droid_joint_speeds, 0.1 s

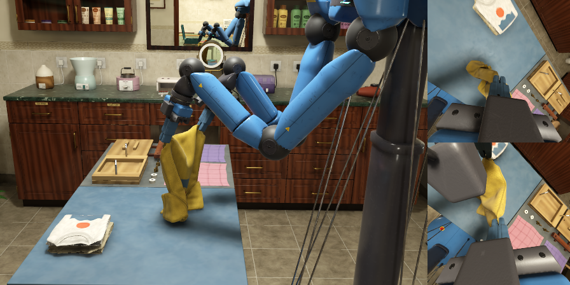R joints -8 6 137 4 -114 -42, 477 -144 270, 47 13 -87, 72 -62 30, 3. L joints -28 31 100 -9 -111 60, 587 -19 267, 36 -3 -93, 55 -80 24, 2. Torso joints 725. Base. Camera 473 1234 644, -3 -95 -30, -100 2 2

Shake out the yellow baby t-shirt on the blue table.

[-0.02, 0.23, -0.08, -0.07, 0.01, -0.40, 1.00, 0.06, -0.02, 0.24, -0.12, -0.01, 0.43, 1.00, 0.000, 0.000, 0.000, 0.00]
